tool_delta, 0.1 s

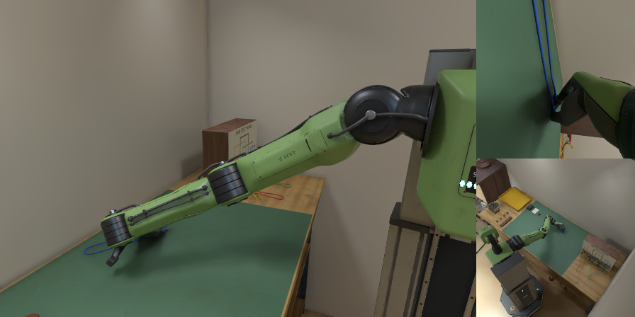R -240 469 789, 57 60 56, -61 -14 78, 0, tips 11 37 124, 16 58 125, 7 44 70, -10 40 61. Base. Camera 478, 0 28 96, 100 -1 0

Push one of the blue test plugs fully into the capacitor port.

R499500500501500501500t504512497i502487496m500500497r500500497 B500500500
